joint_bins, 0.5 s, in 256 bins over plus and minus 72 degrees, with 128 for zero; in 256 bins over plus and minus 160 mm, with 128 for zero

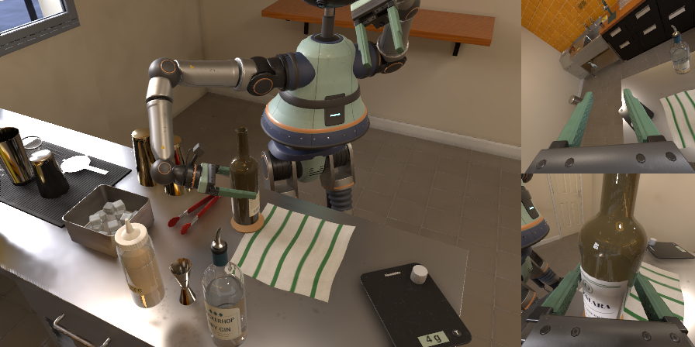R joints -16 107 -22 88 11 78 -125, 371 -363 134, 24 93 -27, 97 -24 1, 76. L joints 145 -17 -106 37 -72 64 3, 549 -146 531, 84 -27 -47, -52 -65 -56, 52. Torso joints 383. Camera 1181 -593 821, -75 24 -61, 32 95 -2

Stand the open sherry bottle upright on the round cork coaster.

121 121 136 126 122 126 129 209 128 128 128 127 128 128 128 167 128
